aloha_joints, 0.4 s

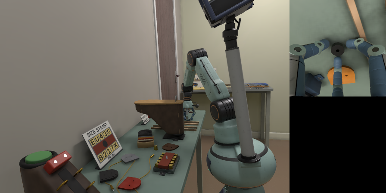R joints 65 31 101 10 45 -99, 200 -458 18, 0 1 -100, 89 45 0, 38, tips 0 -27 147, 23 13 147, -24 13 147. Torso joints 276. Base. Camera 89 1107 485, 27 -95 -17, -96 -26 -8
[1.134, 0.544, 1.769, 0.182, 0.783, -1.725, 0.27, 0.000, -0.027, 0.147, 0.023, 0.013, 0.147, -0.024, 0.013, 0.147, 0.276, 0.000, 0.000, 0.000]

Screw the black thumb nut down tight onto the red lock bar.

[1.134, 0.544, 1.769, 0.182, 0.783, -1.726, 0.16, 0.000, -0.019, 0.147, 0.015, 0.009, 0.147, -0.017, 0.010, 0.147, 0.276, 0.000, 0.000, 0.000]
